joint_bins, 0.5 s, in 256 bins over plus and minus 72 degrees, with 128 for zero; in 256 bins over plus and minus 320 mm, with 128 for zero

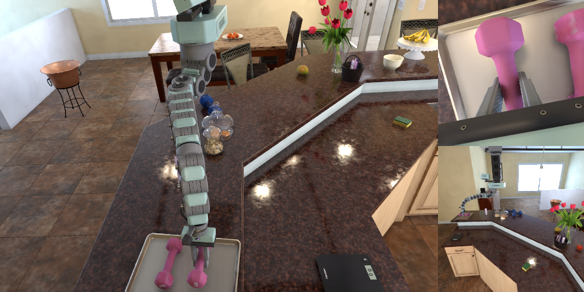R joints 15 30 -18 -5 -3 -20 20, 806 124 57, 20 1 -98, 5 -100 0, 28. Torso joints 538. Base. Camera 1393 357 1008, -79 -18 -58, -18 98 -6

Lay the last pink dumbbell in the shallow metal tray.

122 124 133 131 122 128 127 3 128 128 128 128
